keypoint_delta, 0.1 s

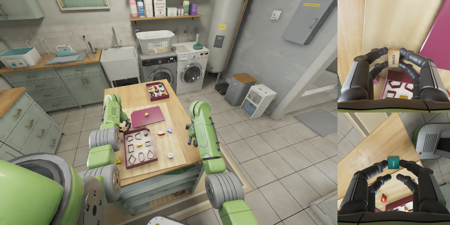R 139 642 412, 0 100 0, -26 0 -97, 22, tips 18 -19 146, 18 19 146, -18 13 145, -18 -14 145. L -328 713 568, 0 100 0, 86 0 50, 23, tips 18 19 146, 18 -19 146, -18 -19 146, -18 19 146. Base. Head 15 45. Camera 745, 0 70 71, 100 1 0

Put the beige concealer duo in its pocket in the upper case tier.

R500501502496499486504499514t500506498i500493498m500500500r500500500 L500490500488501493514501508t500497499i500506498m500506498r500494498 B500500500
